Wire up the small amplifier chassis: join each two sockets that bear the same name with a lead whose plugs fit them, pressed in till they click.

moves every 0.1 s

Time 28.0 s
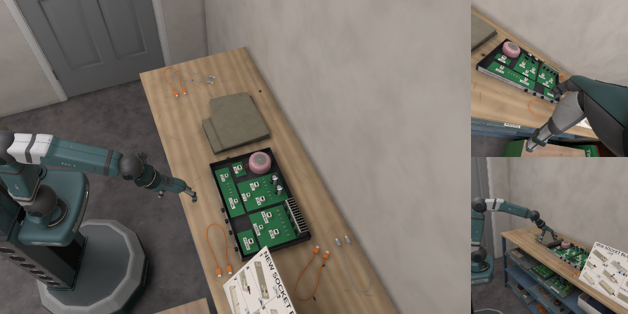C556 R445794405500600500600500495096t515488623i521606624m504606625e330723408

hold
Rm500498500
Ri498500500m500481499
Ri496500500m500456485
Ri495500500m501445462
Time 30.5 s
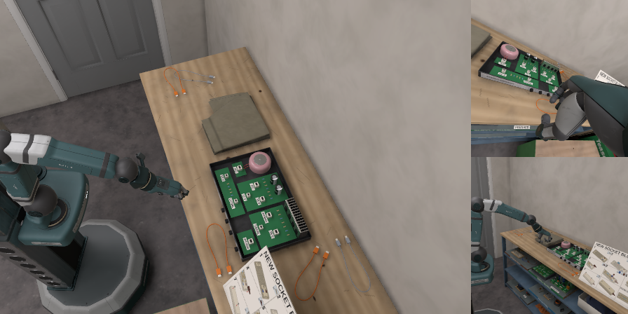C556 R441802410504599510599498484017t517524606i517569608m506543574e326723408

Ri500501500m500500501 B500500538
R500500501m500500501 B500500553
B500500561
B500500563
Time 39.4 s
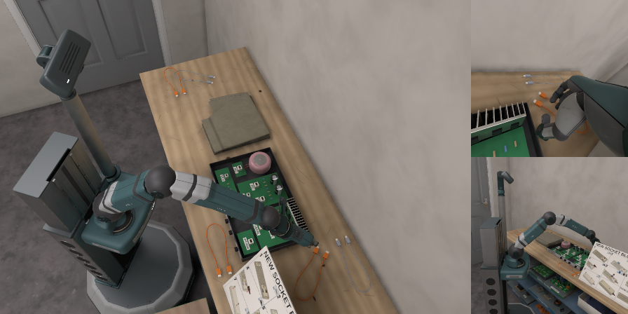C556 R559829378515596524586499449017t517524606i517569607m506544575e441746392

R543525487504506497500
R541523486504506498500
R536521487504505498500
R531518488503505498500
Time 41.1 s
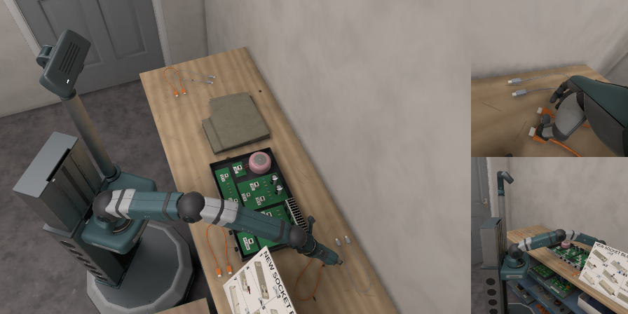C556 R582847370521594528581500441017t517524606i517569607m506544575e461778387

R507506494500501500500
R507502494
R507502495
R506504496
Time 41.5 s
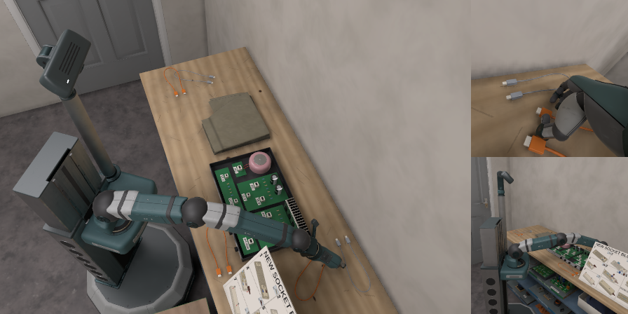C556 R585849368521594528580500440017t517524606i517569607m506544575e463785386

R503506497
R501504499
hold
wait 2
Rt500505500i500495500
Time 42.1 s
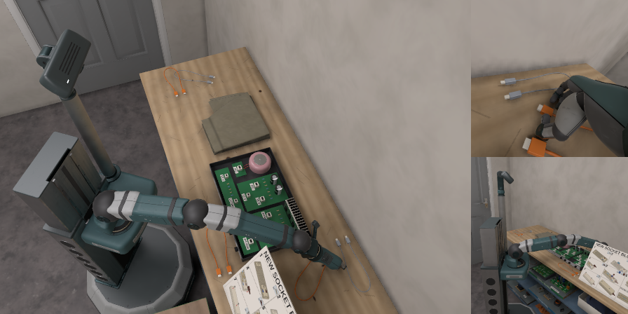C556 R586850367521594528580500440017t517524606i517569607m506544575e464788385

R501500501499499500500
Ri501495500
R500500500i501495500
Rt501501500i501495500
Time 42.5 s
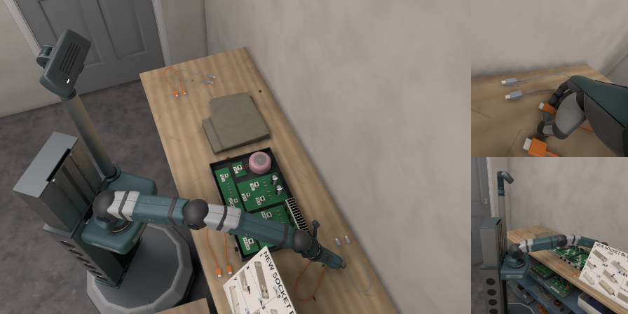C556 R586850368521594528581499441010t517529606i518564608m506543575e464789386

Rt500497500i500495500
Ri500495500
R500499500i500495500
R500495500i501495500
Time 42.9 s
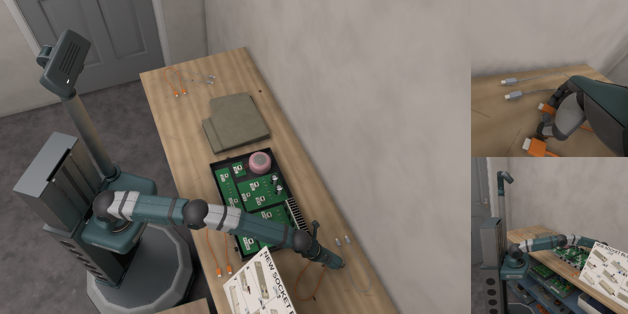C556 R586850368521594527581499441009t517527606i518558608m506543575e464789385

R500490500i501495500
R500484500i501495500
R500479500t500504499i500497498m500500499
R500479500500500501500t501513496i501491493m500500497
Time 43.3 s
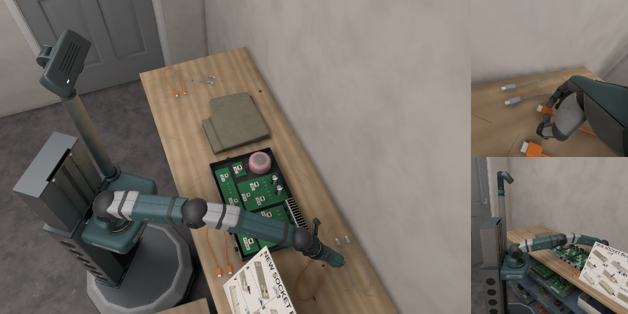C556 R586844368521594527581499441007t517526606i519554608m506543575e463786386

R500482500t502520492i503485488
R500490500t502520490i504481485m500500497
Rt502521488i505477484m500500497
Ri505477483m500500497
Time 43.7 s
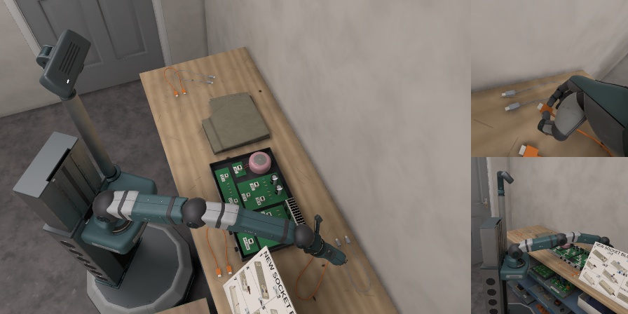C556 R586839368520594528581500441005t518530608i519556609m506544571e463786386

Rm500500497
R499499500t501520486m500500497
R499495501500500499500
R498488502500500498500m500500497
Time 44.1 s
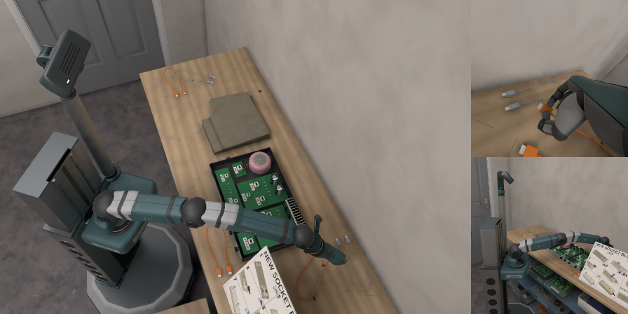C556 R586839368520594528581500441004t518531608i518556610m506544567e463785386

R496475503499500497500
R494464504499500496500m500500497
R493454505499499494500
R492448505499499494500
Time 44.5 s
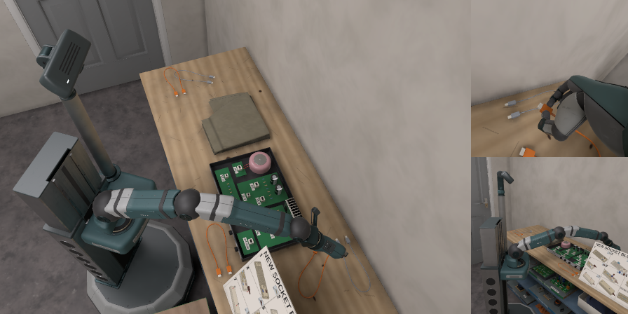C556 R584824369527593526581494441004t518531609i518557610m506544564e458771387

R491445506499499494500m500501499
R491444506499499494500
R491444506499499493500
R492444506499499493500
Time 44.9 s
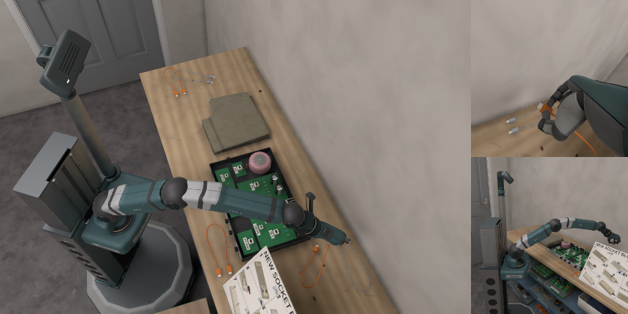C556 R580800372535590525580485442004t518531609i518557610m506545563e450757389

R492445506499499493500
R492445506499499493500
R493445506499499492500
R493445505499499492500
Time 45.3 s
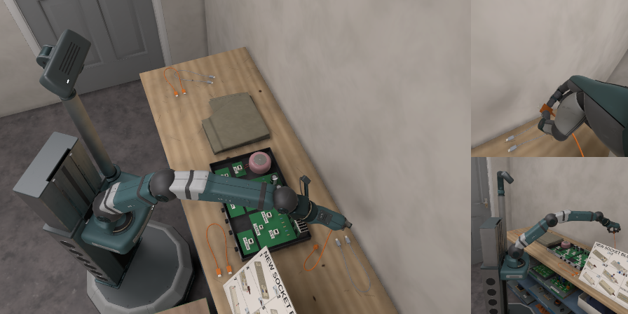C556 R577776374545586523578474443004t518531609i518557610m506545563e443749391

R492446505499499492500
R489447507499499493500
R483451509499499496500
R478457511
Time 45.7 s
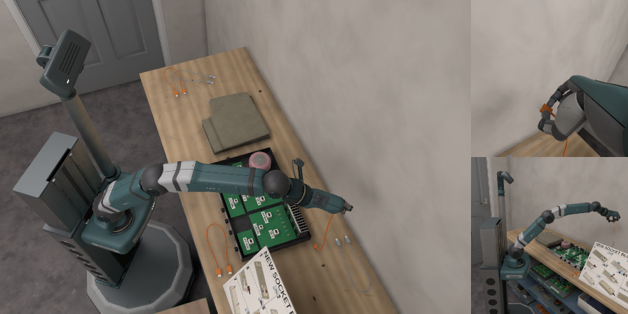C556 R574755377553582522576467444004t518531609i518557610m506545563e437743393

R476462511500499500500
R475465511500498501500
R471468513500498503500
R465471516500498505500
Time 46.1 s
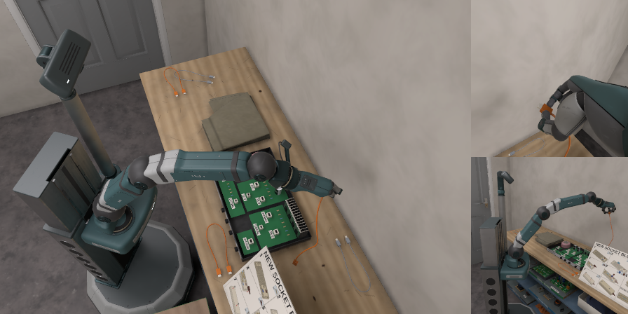C556 R563739381552582523577467446004t518531609i518557610m506545563e429736395

R460478518500497508500
R458484519500497510500
R457489520501497511500
R455492520501497512500
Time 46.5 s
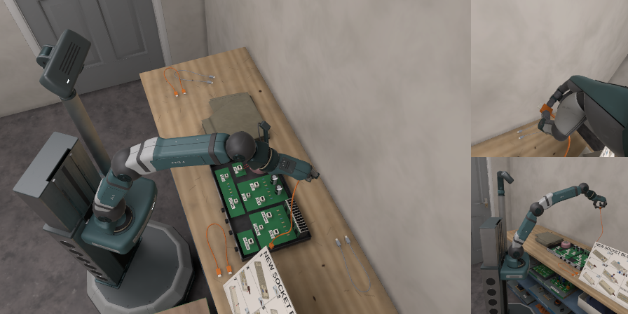C556 R545731389541588525583476449004t518531609i518557610m506545563e417730398

R452494521501496513500
R451495522501496513500
R451498522500496513500
R451501522500495514500
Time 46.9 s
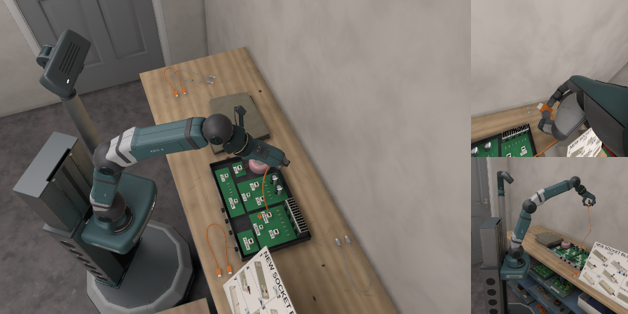C556 R521728399521594528588493454004t518531609i518557610m506545563e405726401

R451505523500495514500t499519486i505476481
R452508523500494514500
R452511523500494513500
R454513522500494513500
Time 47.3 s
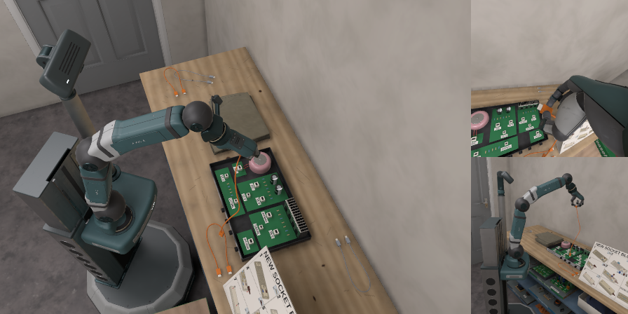C556 R499732409501596529591510461004t517532608i519557611m506545563e393723402

R456515521499494512500
R460516519499493512500
R464515517499494511500
R469514516499495509500
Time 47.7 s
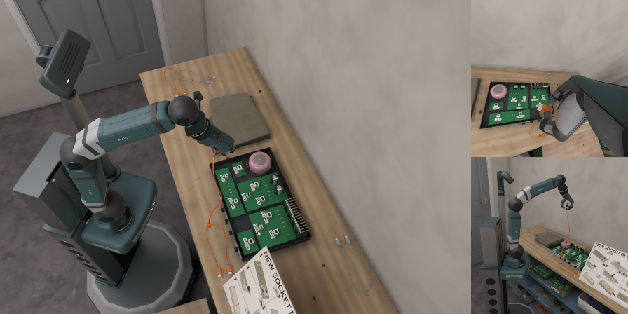C556 R481738416483595527592525469004t516532608i519557611m506545563e383723403

R474514513499495507500
R478514511499495506500
R482513510499496505500
R485511508500497504500
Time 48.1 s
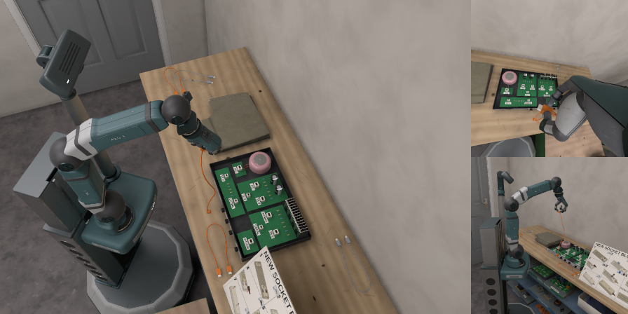C556 R470744421473593524591533475004t516532608i519557611m506545563e376723402

R490508506500498503500
R494504504500499502500
R497502502
R499501500500500501500
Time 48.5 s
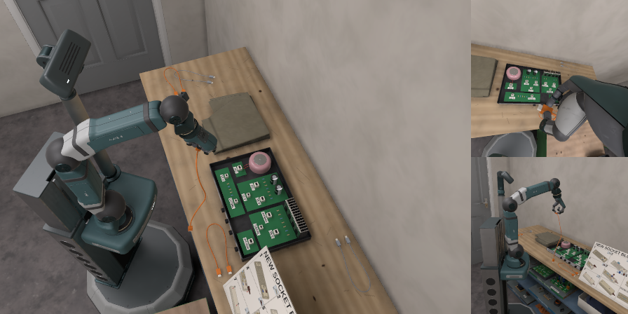C556 R467746423470592523590536477004t516532608i519557611m506545563e374723401

R500500500
hold
hold
hold
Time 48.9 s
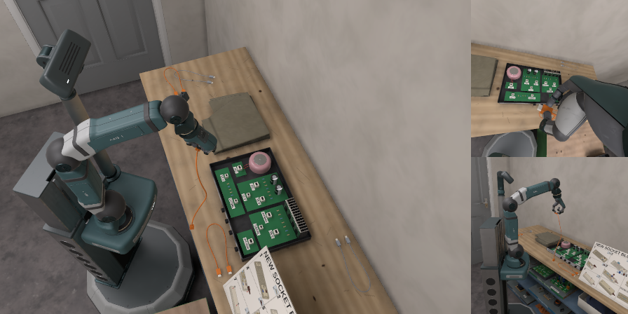C556 R467746423469592523590536477004t516532608i519557611m506545563e375723401

hold
hold
hold
hold
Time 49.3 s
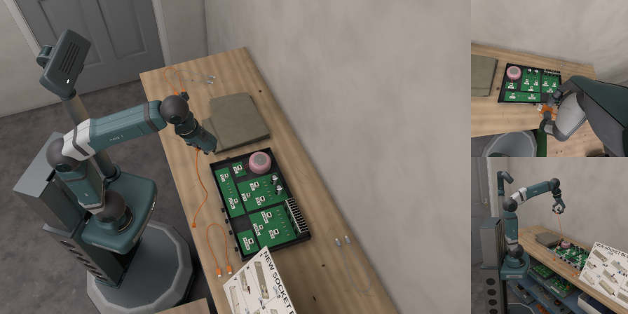C556 R467746423469592523590536477004t516532608i519557611m506545563e375723401

hold
hold
hold
hold
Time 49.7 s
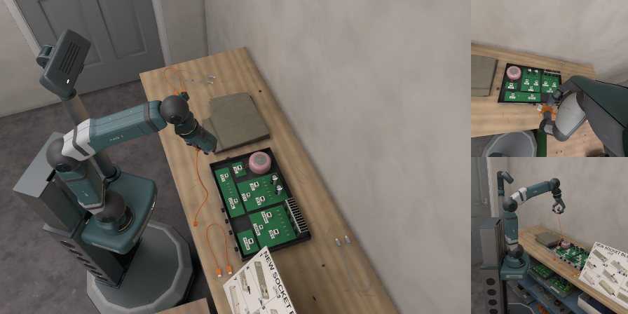C556 R467746423469592523590536477004t516532608i519557611m506545563e375723401

Rt502519487i505476480
hold
hold
hold
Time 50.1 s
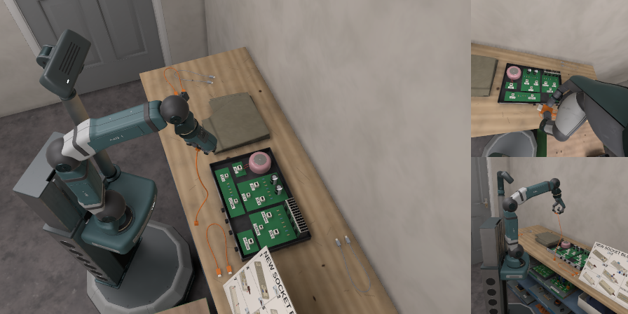C556 R467746423469592523590536477004t516532608i519557611m506545563e375723401

hold
hold
hold
hold
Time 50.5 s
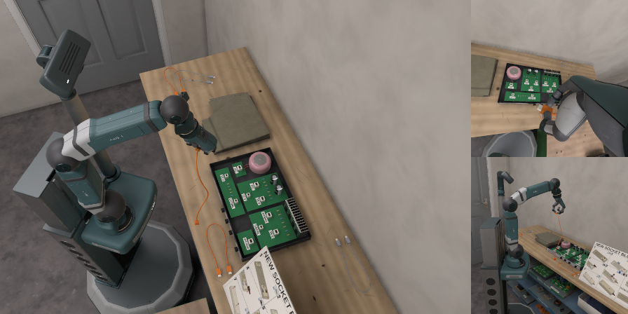C556 R467746423469592523590536477004t516532608i519557611m506545563e375723401

hold
hold
hold
hold
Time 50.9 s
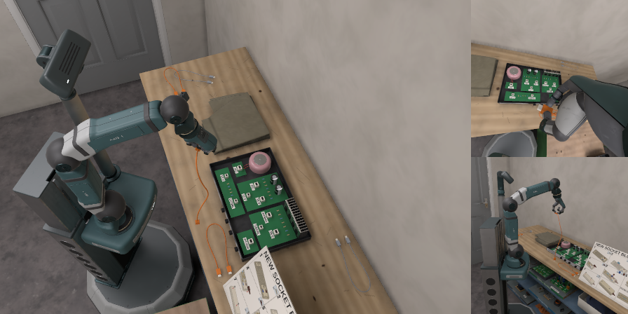C556 R467746423469592523590536477004t516532608i519557611m506545563e375723401

hold
hold
hold
hold
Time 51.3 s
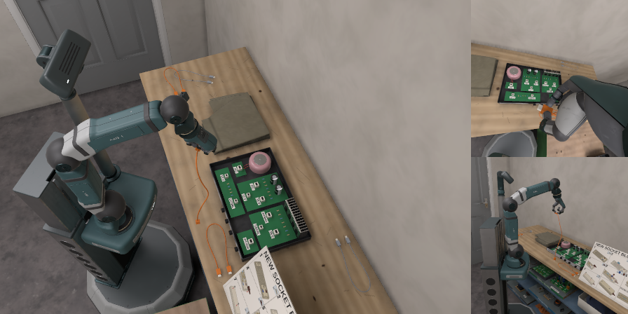C556 R467746423469592523590536477004t516532608i519557611m506545563e375723401

hold
hold
R501502500
R503505501500499500500
R503509504500498500500
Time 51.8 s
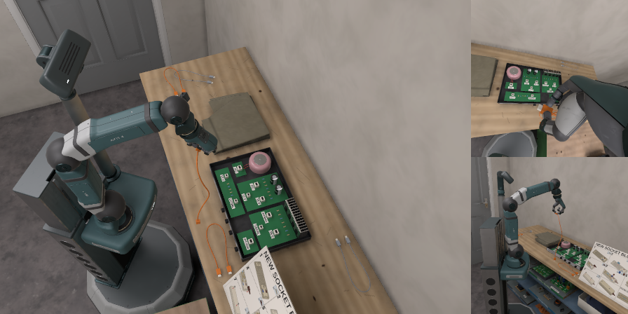C556 R468747423469592523590536477004t516532608i519557611m506545563e375723401

R502511508500497500500
R498512514500496500500
R496512520500494500500t503519487
R495515523500493500500
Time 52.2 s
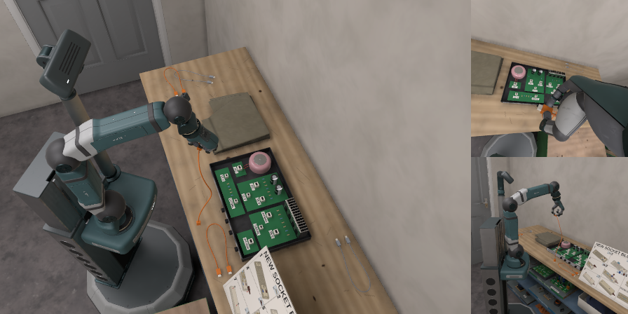C556 R467753429467592521592536483004t516532608i519557611m506545563e374723401

R496518524500492500500
R495522528500491500500
R494525533500490500500
R490526538500489500500
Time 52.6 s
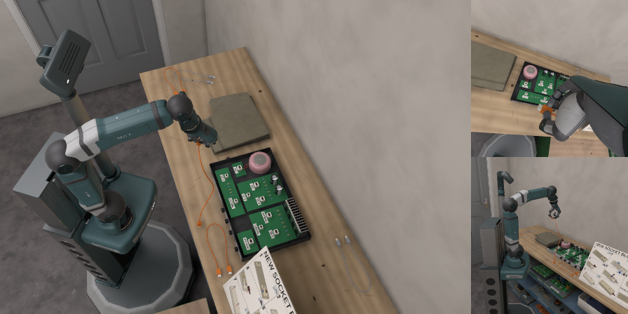C556 R465762440465592516593536495004t516532608i519557611m506545563e375723400

R487527542501487499500
R485528544501487499500
R485530544501487499500
R485531543502488498500
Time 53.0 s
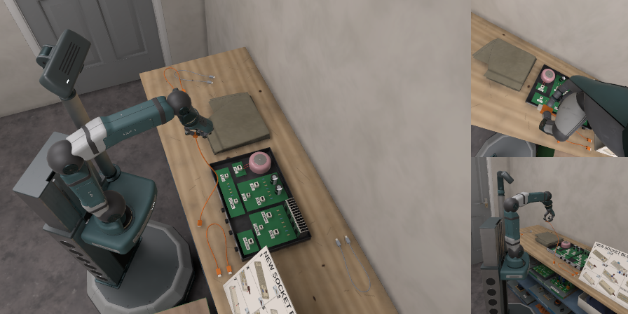C556 R460774457463593509593535514004t516532608i519557611m506545563e377723399

R484532541503489496500
R484533539507489492500
R484534538510490488500
R484534537513490486500
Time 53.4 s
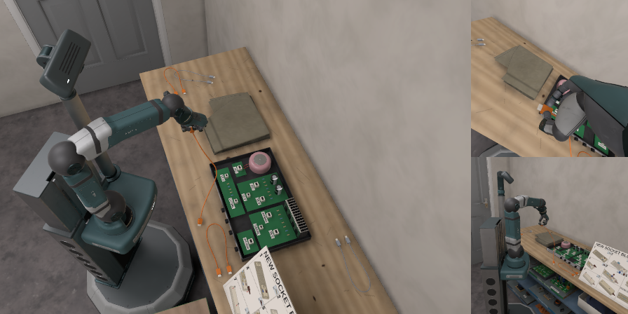C556 R454789474472595511592523532004t517532608i519557611m506545563e377723397

R484535536514490486500
R485536535512491489500
R486537535509492492500
R487538535506492496500
